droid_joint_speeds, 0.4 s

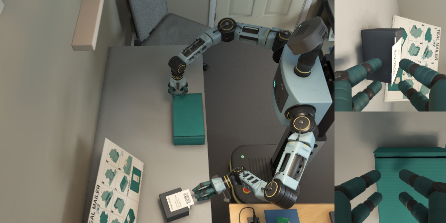R joints 89 28 -103 68 95 -77 -143, 577 -173 947, 0 1 -100, -100 -3 0, 24, tips 18 -20 131, 19 20 131, -19 20 131, -19 -20 131. L joints 64 65 -124 110 -34 -77 -45, 487 375 879, 91 32 -24, 23 8 97, 23, tips 18 20 131, 19 -20 131, -19 -20 131, -19 20 131. Torso joints 753. Base. Camera 549 916 2409, 5 -55 -83, -100 -2 -5

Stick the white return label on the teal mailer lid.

[0.00, 0.00, 0.00, 0.00, 0.00, 0.00, 0.00, 0.79, 0.000, 0.000, 0.000, 0.000, 0.000, 0.000, 0.000, 0.000, 0.000, 0.000, 0.000, 0.000, 0.02, -0.02, 0.02, -0.08, 0.03, 0.07, 0.01, 0.80, 0.000, 0.000, 0.000, 0.000, 0.000, 0.000, 0.000, 0.000, 0.000, 0.000, 0.000, 0.000, 0.000, 0.000, 0.000, 0.000]
